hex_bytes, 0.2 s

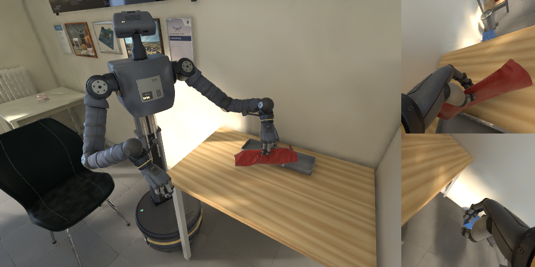R -182 615 571, 0 100 0, 84 0 -54, 20, tips 15 29 124, 24 64 125, 7 65 125, -10 40 66, -21 39 59. L 275 598 791, 2 100 5, 2 -5 100, 14, tips 14 -29 126, 24 -57 126, 6 -58 126, -10 -43 56, -22 -41 51. Base. Camera 734, -3 52 85, 100 6 0

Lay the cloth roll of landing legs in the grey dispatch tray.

800800800800800800C9B8008008008008008008008008008008008008008008006C287E8057E6803A14FE9800800800800800800800800800800800800800800800800800800
